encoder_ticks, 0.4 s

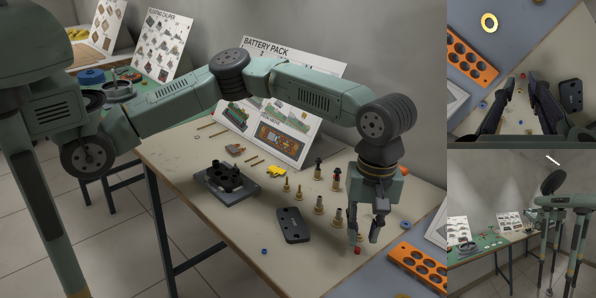R joints 11 107 93 80 72 91 45, 586 -461 57, 0 0 -100, -70 72 0, 26. Torso joints 585. Base. Camera 89 -738 572, 48 71 -52, 81 -58 -5
2175,3268,3102,2956,2873,3079,2562,26,585,0,0,2048

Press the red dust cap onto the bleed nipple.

2170,3261,3107,2967,2880,3068,2559,26,585,0,0,2048
